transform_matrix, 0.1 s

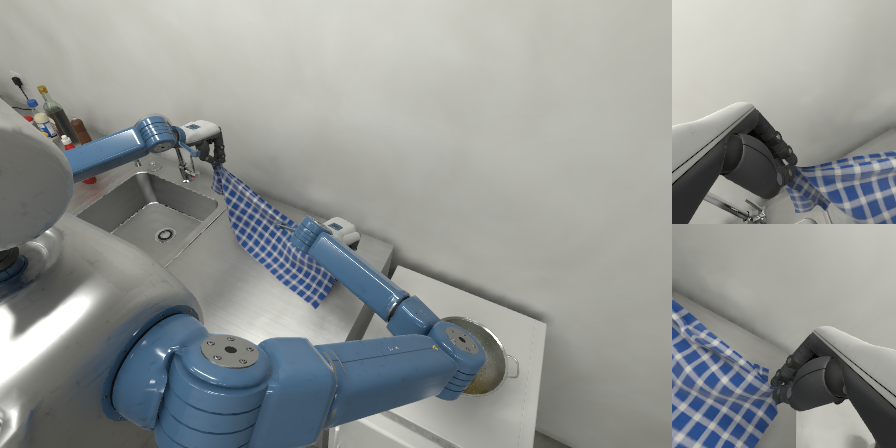R 703 -110 202, 11 0 -99, 98 -16 11, 0, tips 20 53 178, 33 68 177, 6 69 178, -15 61 80, -31 59 72. L 792 395 342, 30 0 -95, -95 -1 -30, 0, tips 20 -49 175, 33 -66 177, 5 -65 176, -15 -61 80, -31 -59 72. Camera -10 -437 1149, 63 29 -72, 45 -89 3
right matrix: 0.157 0.981 0.109 0.703 0.987 -0.158 -0.003 -0.110 0.014 0.108 -0.994 0.202; gripper: 0.000; thumb: 0.020 0.053 0.178; index: 0.033 0.068 0.177; middle: 0.006 0.069 0.178; ring: -0.015 0.061 0.080; little: -0.031 0.059 0.072
left matrix: 0.006 -0.954 0.301 0.792 -1.000 -0.007 -0.003 0.395 0.005 -0.301 -0.954 0.342; gripper: 0.000; thumb: 0.020 -0.049 0.175; index: 0.033 -0.066 0.177; middle: 0.005 -0.065 0.176; ring: -0.015 -0.061 0.080; little: -0.031 -0.059 0.072

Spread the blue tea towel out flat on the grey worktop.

right matrix: 0.114 0.981 0.157 0.725 0.993 -0.115 -0.001 -0.129 0.017 0.156 -0.988 0.236; thumb: 0.026 0.094 0.161; index: 0.029 0.053 0.171; middle: 0.007 0.054 0.169; ring: -0.015 0.062 0.079
left matrix: 0.006 -0.954 0.301 0.791 -1.000 -0.007 -0.003 0.395 0.005 -0.301 -0.954 0.342; thumb: 0.025 -0.077 0.165; index: 0.029 -0.053 0.171; middle: 0.007 -0.055 0.169; ring: -0.015 -0.061 0.079; little: -0.030 -0.059 0.072
